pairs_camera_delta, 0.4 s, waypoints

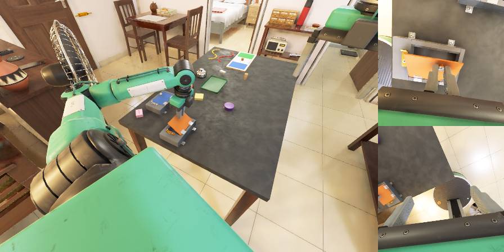R 299 -98 328, 0 69 73, 69 53 -50, 110. L -39 -53 694, -11 63 77, 51 -63 58, 11. Camera 553, 0 -69 -73

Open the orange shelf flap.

R: position x=+0 y=+0 z=+0 rotation rx=+0.1 ry=+0.0 rz=+0.0 | L: position x=+30 y=+0 z=-26 rotation rx=+3.4 ry=-3.7 rz=+3.8 grip=-4
